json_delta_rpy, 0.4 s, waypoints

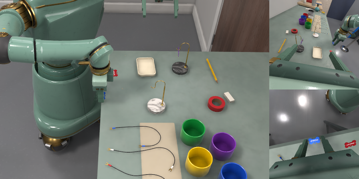R 562 -149 12, 0 0 -100, -77 64 0, 46. L 502 188 181, 67 -58 -46, -65 -76 0, 110. Camera 1240 -631 919, -50 47 -73, 66 75 4

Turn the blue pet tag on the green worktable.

{"right": {"position": {"x": -2.8, "y": -3.9, "z": 2.4}, "rotation": {"roll": 0.0, "pitch": 0.1, "yaw": -0.1}}, "left": {"position": {"x": 0.2, "y": -0.4, "z": -0.1}}}
